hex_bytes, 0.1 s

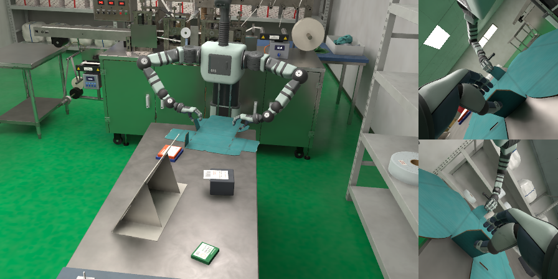R -40 946 2217, 52 84 -14, 81 -54 -22, 33, tips 12 15 105, 18 61 105, 3 61 105, -10 61 102. L 204 945 2146, -54 83 16, 79 56 -24, 33, tips 12 -15 105, 18 -61 105, 3 -61 105, -10 -62 102. Base. Camera 1814, 1 44 90, 100 -3 0

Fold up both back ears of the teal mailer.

7F889F8838008008009FD8008008008008008008008008008008008007FF7638867F97FC7FC9EC8077F0801800800800800800800800800800800800800
